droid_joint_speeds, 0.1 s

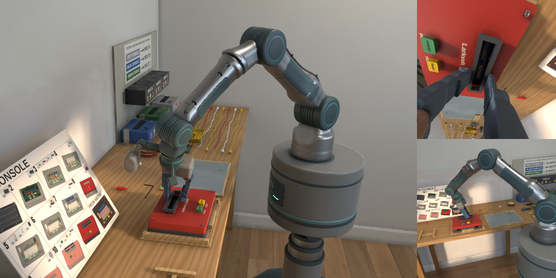R joints -29 47 80 -20 65 151, 596 225 69, -1 -36 -93, 93 -35 13, 32. Torso joints 130. Base. Camera 745 1328 660, -22 -91 -35, -98 22 4

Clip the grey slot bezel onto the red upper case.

[0.00, 0.03, -0.02, 0.00, 0.01, -0.02, 0.69, 0.000, 0.000, 0.000, 0.00]
